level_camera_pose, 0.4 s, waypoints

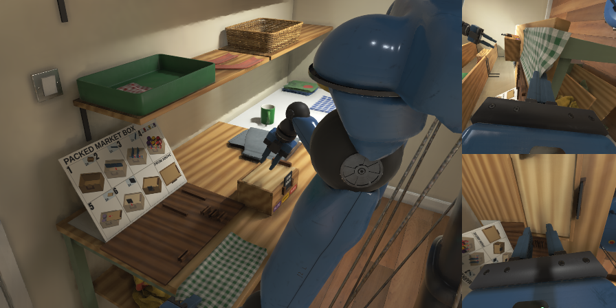R 133 644 1108, -35 91 21, 78 40 -47, 30. L -92 805 653, 50 29 82, -15 96 -25, 2. Base. Camera 815, 0 48 88, 100 0 0
R533661527465591521578540453030 L477701413550529582485596475002 B500500500

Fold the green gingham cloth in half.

R533661527465592520579540453030 L477702413550529582485596475002
